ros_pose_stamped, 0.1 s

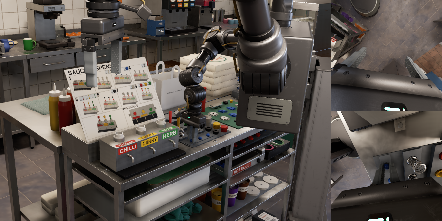R 371 -342 20, 0 0 -100, 87 -49 0, 15. L 387 501 523, 0 0 -100, 0 100 0, 110. Base. Camera 23 1252 746, 27 -90 -34, -95 -30 3
right_pose: {position: {x: 0.3709, y: -0.3422, z: 0.0200}, orientation: {x: 0.862, y: 0.507, z: 0.000, w: 0.000}}
right_gripper: {position: 0.0147}
left_pose: {position: {x: 0.3868, y: 0.5008, z: 0.5229}, orientation: {x: 0.000, y: -1.000, z: 0.000, w: 0.000}}
left_gripper: {position: 0.1100}
base: {forward: 0.0000, left: 0.0000, turn_left: 0.000}

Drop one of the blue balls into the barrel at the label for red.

right_pose: {position: {x: 0.3719, y: -0.3417, z: 0.0579}, orientation: {x: 0.862, y: 0.507, z: 0.001, w: 0.000}}
right_gripper: {position: 0.0121}
left_pose: {position: {x: 0.3867, y: 0.5010, z: 0.5229}, orientation: {x: -0.001, y: -1.000, z: 0.000, w: 0.000}}
